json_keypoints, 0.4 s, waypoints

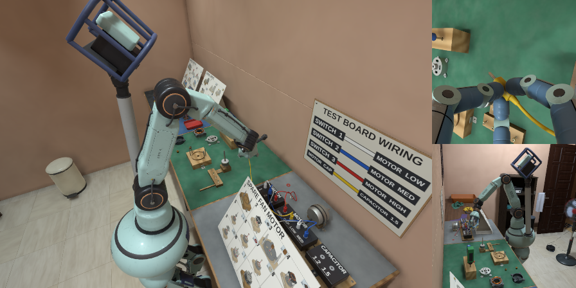R 450 162 191, 27 58 -77, -26 -73 -63, 6, tips 0 -9 142, 12 4 143, -12 3 143. Base. Camera 101 -639 899, 18 78 -59, 95 -29 -9
{"arm": {"points": [417.5, 92.9, 284.1, 452.9, 171.8, 199.8, 446.1, 152.6, 183.1], "thumb": [0.0, -8.9, 142.1], "index": [12.0, 3.9, 143.4], "middle": [-11.6, 3.2, 142.9]}, "base": [0.0, 0.0, 0.000]}

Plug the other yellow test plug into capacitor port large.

{"arm": {"points": [442.1, 20.0, 293.2, 452.1, 97.8, 201.9, 445.7, 82.6, 190.5], "thumb": [0.0, -8.8, 141.7], "index": [2.0, 1.4, 138.3], "middle": [-1.6, 3.2, 137.9]}}
